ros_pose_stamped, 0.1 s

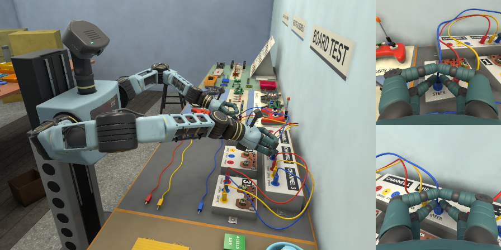R 719 -25 111, 87 30 -40, 33 -94 1, 0, tips 19 -4 109, 19 8 109, -19 8 130, -19 -8 130. L 584 248 81, 92 -18 -35, -18 -98 3, 0, tips 19 4 109, 19 -8 109, -19 -8 130, -19 9 130. Base. Camera 612 -814 539, -21 88 -43, 97 22 -1
right_pose: {position: {x: 0.7186, y: -0.0245, z: 0.1109}, orientation: {x: -0.823, y: -0.141, z: -0.543, w: 0.090}}
right_gripper: {position: 0.0000}
right_thumb: {thumb_x: 0.0186, thumb_y: -0.0042, thumb_z: 0.1093}
right_index: {index_x: 0.0186, index_y: 0.0082, index_z: 0.1091}
right_middle: {middle_x: -0.0186, middle_y: 0.0083, middle_z: 0.1301}
right_ring: {ring_x: -0.0186, ring_y: -0.0085, ring_z: 0.1300}
left_pose: {position: {x: 0.5844, y: 0.2484, z: 0.0807}, orientation: {x: 0.818, y: -0.066, z: 0.568, w: 0.065}}
left_gripper: {position: 0.0000}
left_thumb: {thumb_x: 0.0186, thumb_y: 0.0043, thumb_z: 0.1093}
left_index: {index_x: 0.0186, index_y: -0.0080, index_z: 0.1092}
left_middle: {middle_x: -0.0186, middle_y: -0.0082, middle_z: 0.1296}
left_ring: {ring_x: -0.0186, ring_y: 0.0088, ring_z: 0.1305}
base: {forward: 0.0000, left: 0.0000, turn_left: 0.000}

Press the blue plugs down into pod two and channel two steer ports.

right_pose: {position: {x: 0.7193, y: -0.0232, z: 0.1035}, orientation: {x: -0.827, y: -0.141, z: -0.536, w: 0.091}}
right_thumb: {thumb_x: 0.0186, thumb_y: -0.0031, thumb_z: 0.1076}
right_index: {index_x: 0.0186, index_y: 0.0052, index_z: 0.1073}
right_middle: {middle_x: -0.0186, middle_y: -0.0065, middle_z: 0.1233}
right_ring: {ring_x: -0.0186, ring_y: 0.0047, ring_z: 0.1237}
left_pose: {position: {x: 0.5861, y: 0.2488, z: 0.0737}, orientation: {x: 0.822, y: -0.064, z: 0.562, w: 0.068}}
left_gripper: {position: 0.0001}
left_thumb: {thumb_x: 0.0186, thumb_y: 0.0032, thumb_z: 0.1079}
left_index: {index_x: 0.0186, index_y: -0.0055, index_z: 0.1077}
left_middle: {middle_x: -0.0186, middle_y: 0.0049, middle_z: 0.1232}
left_ring: {ring_x: -0.0186, ring_y: -0.0057, ring_z: 0.1235}
base: {forward: 0.0000, left: -0.0001, turn_left: 0.000}
